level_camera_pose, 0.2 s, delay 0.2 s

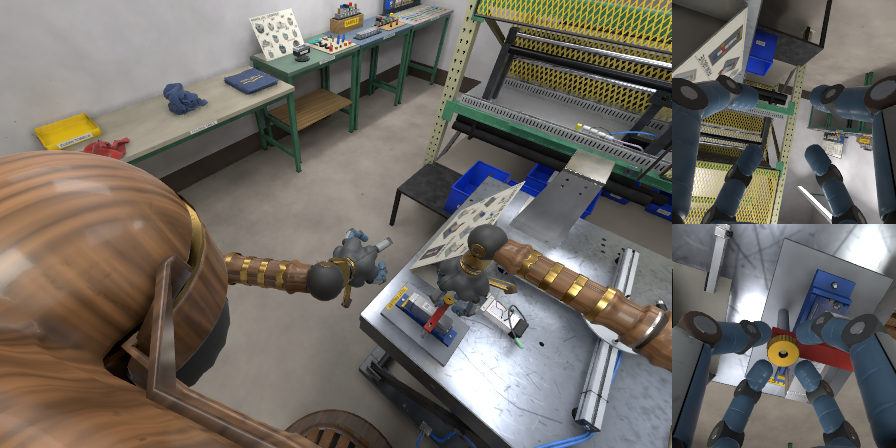R 342 790 383, 0 100 0, -94 0 -33, 40, tips 0 -30 179, 29 0 179, 0 30 178, -29 -1 178. L 108 695 488, 47 58 67, -71 70 -10, 72, tips 0 46 179, 46 0 179, 0 -45 178, -45 0 179. Base. Camera 923, 0 76 65, 100 0 0
R585698346500600500406500467040t500500500i500500500m500500500r500500500 L527674372547558567429570490072t500500500i500500500m500500500r500500500 B500500500

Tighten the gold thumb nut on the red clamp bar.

R585698346500600500458499409039t500502500i497500500m500499500r501501500 Li500501500r499499499
